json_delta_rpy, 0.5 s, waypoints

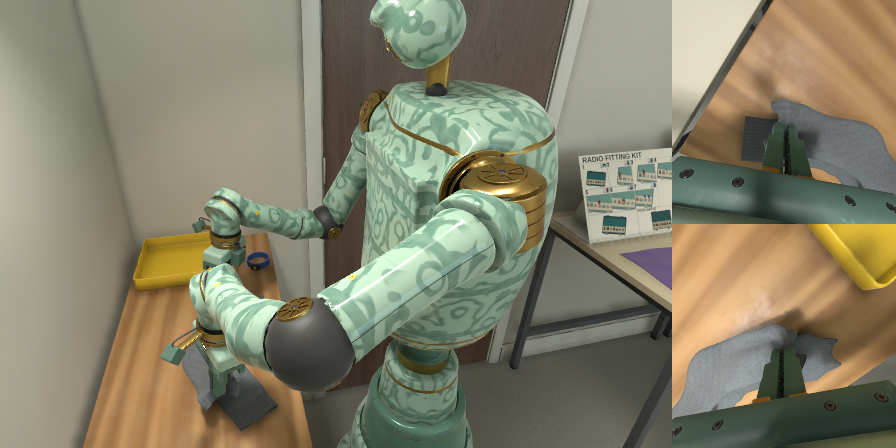R 447 -182 74, 14 0 -99, -51 -86 -7, 4. L 458 120 74, 13 0 -99, 42 -91 6, 4. Base. Camera 368 690 696, -19 -86 -48, -98 22 0

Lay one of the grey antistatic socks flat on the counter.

{"right": {"position": {"x": -45.0, "y": -2.0, "z": -43.5}, "rotation": {"roll": 0.1, "pitch": 6.5, "yaw": 0.5}, "grip": 0.05}, "left": {"position": {"x": -50.1, "y": -5.2, "z": -44.0}, "rotation": {"roll": 0.4, "pitch": 6.2, "yaw": 0.7}, "grip": 0.00}, "base": {"forward": -0.1, "left": 0.0, "turn_left": 0.0}}
